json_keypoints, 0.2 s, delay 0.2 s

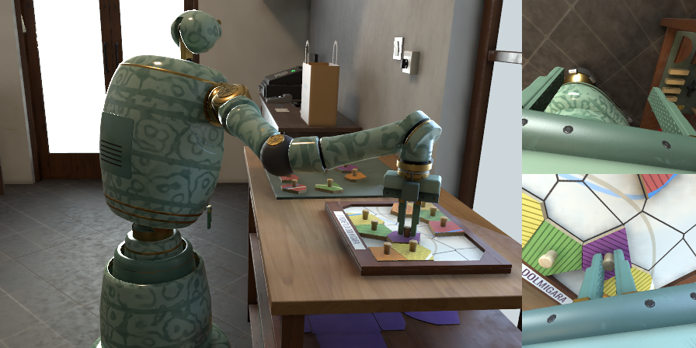R 151 -771 844, 0 0 -100, 41 -91 0, 14. L 348 255 492, -1 0 -100, 65 -76 0, 110. Base. Camera -758 -1239 1243, 68 68 -28, 71 -70 2
{"right": {"points": [150.9, -770.4, 964.2, 143.8, -755.3, 844.1, 157.7, -786.6, 844.2]}, "left": {"points": [348.8, 255.3, 611.6, 389.9, 205.2, 491.5, 306.0, 304.5, 491.7]}, "base": [0.0, 0.0, 0.000]}

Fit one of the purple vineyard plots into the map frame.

{"right": {"points": [150.6, -770.1, 961.7, 146.2, -761.4, 841.7, 154.5, -779.9, 841.7]}, "left": {"points": [348.7, 255.4, 611.4, 389.8, 205.3, 491.3, 305.9, 304.6, 491.5]}, "base": [0.1, 0.1, 0.000]}
